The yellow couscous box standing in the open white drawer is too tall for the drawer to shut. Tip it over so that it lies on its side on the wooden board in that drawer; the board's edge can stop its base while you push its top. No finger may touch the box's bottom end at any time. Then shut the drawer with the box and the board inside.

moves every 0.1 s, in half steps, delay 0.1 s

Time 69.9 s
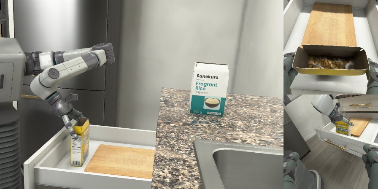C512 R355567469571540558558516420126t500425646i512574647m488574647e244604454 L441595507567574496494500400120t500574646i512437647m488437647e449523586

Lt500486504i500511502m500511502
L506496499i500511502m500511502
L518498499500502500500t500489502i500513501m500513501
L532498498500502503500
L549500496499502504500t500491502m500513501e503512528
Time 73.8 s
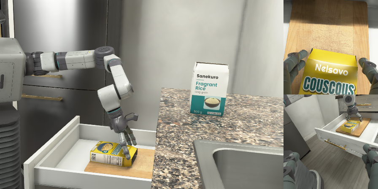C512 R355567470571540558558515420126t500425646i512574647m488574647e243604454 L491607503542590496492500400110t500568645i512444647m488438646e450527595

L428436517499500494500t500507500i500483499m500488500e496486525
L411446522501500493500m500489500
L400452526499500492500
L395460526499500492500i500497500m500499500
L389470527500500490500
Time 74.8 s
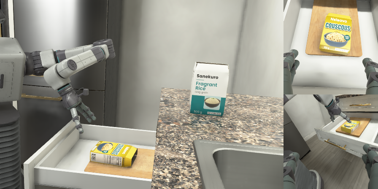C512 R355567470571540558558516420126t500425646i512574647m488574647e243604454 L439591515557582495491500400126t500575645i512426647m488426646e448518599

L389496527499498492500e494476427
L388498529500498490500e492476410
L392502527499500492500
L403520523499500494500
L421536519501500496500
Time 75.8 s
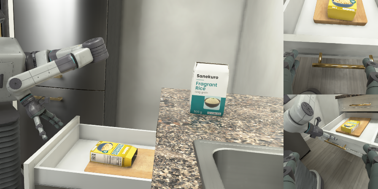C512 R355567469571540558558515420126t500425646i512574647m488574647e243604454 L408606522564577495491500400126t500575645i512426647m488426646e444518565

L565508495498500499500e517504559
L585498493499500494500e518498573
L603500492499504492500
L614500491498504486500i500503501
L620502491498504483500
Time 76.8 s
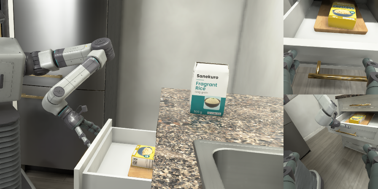C512 R355567469571540558557516420126t500425646i512574647m488574647e244604454 L459609518579560494493500400126t500575645i512425646m488426646e449519590

L621498489497504478500i500505502
L621498489499504479500
L621498489499504479500
L621498489498504480500
L618496489499504482500
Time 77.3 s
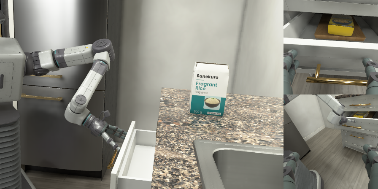C512 R355567469571540558557515420126t500425646i512574647m488574647e244604454 L489610515589545493493500400126t500575645i512425646m488426646e449521590

L613496490500504487500i500506503e503518490
L607494491499504492500e504516495
L596494492e503516492
L590494492i500506503
L573494492
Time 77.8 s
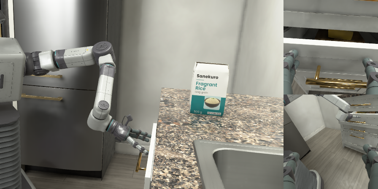C512 R355567469571540558557516420126t500425646i512574647m488574647e244604454 L514610513592539494493500400126t500575645i512426647m488426646e450524588

L558494495
L538494497i500506502
L527494498
L514494498
Li500505501
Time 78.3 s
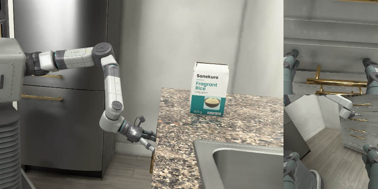C512 R355567469571540558558516420126t500425646i512574647m488574647e244604454 L524610512592539493492500400126t500575645i512429648m488426646e450525587

Li500501500
Li500497498
Li500495498
hold
L492494501
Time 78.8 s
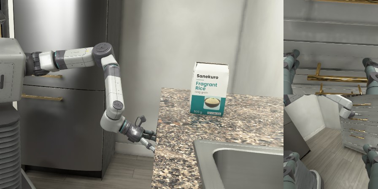C512 R355567469571540558557516420126t500425646i512574647m488574647e244604454 L524610512592539492491500400126t500575645i512427647m488426646e450525588

L478492503
L458488505i500499500
L440482508
L430480508
L425480507
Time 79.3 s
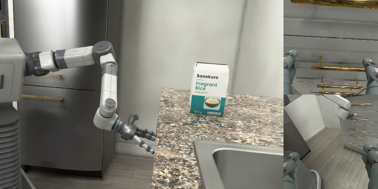C512 R355567470571540558558516420126t500425646i512574647m488574647e244604454 L512607513591539492491500400126t500575645i512426647m488426646e449522591

L435484507
L449486506
L468490505
hold
L496496502
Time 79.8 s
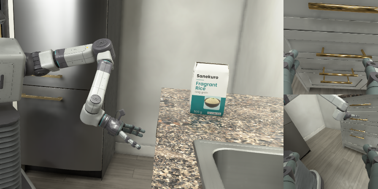C512 R355567469571540558558516420126t500425646i512574647m488574647e244604454 L501605514592539492491500400126t500575645i512426647m488426646e449520592

hold
hold
hold
hold
L500496500
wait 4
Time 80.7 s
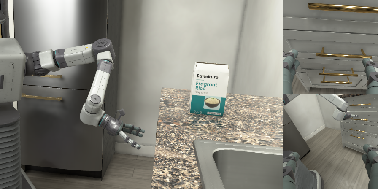C512 R355567469571540558557516420126t500425646i512574647m488574647e244604454 L502605514592539492491500400126t500575645i512426647m488426646e449520592

hold
hold
hold
hold
hold
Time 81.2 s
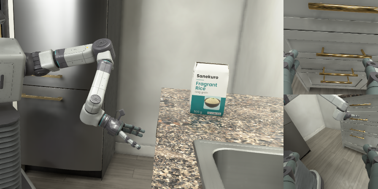C512 R355567469571540558557516420126t500425646i512574647m488574647e244604454 L501605514592539492491500400126t500575645i512426647m488426646e449520592

done
